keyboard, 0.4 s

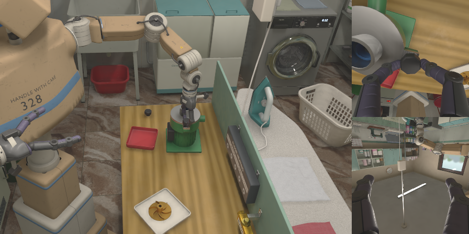R -267 607 698, 66 7 75, -75 -4 66, 126, tips 0 -74 146, 0 74 147. L 98 1026 1238, 0 100 0, 33 0 -94, 29, tips 0 23 146, 0 -22 146. Base. Camera 1226, 3 63 78, 100 -5 0

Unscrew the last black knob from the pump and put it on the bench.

L> q47 x15
